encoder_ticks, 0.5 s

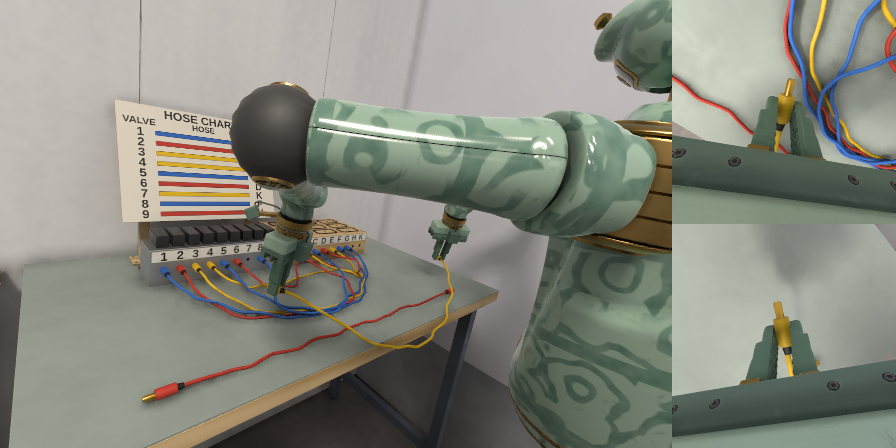R joints 101 52 -114 101 -130 81 -116, 520 -320 89, 23 -15 -96, -54 -84 0, 15. L joints 98 49 -108 97 104 -84 102, 519 288 92, 14 7 -99, 46 -89 0, 15. Torso joints 362. Base. Camera 9 626 378, 71 -66 -23, -65 -75 15
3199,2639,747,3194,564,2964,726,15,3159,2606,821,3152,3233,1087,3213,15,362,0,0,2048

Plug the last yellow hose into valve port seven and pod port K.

3180,2551,759,3137,614,2891,546,0,3122,2543,862,3073,3234,1111,2988,0,362,0,0,2048
